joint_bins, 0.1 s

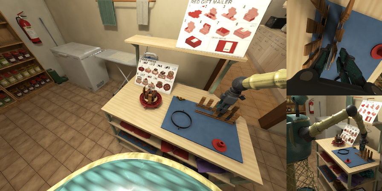R joints 131 32 17 98 131 47 122, 765 -360 123, -2 0 -100, -99 12 2, 26. Torso joints 710. Base. Camera 127 27 712, 68 25 -69, 34 -94 0

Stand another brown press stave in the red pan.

128 128 128 128 128 128 128 1 128 128 128 128
